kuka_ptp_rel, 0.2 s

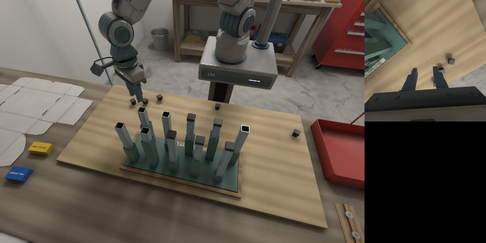R joints 35 31 -2 102 2 47 -7, 466 -305 143, 0 1 -100, -53 -85 -1, 36. Torso joints 571. Base. Camera 873 -30 559, -61 -16 -77, -24 97 -1

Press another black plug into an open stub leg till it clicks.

PTP_REL {A1 3.45, A2 3.23, A3 -1.71, A4 1.71, A5 1.23, A6 -4.93, A7 -0.37}
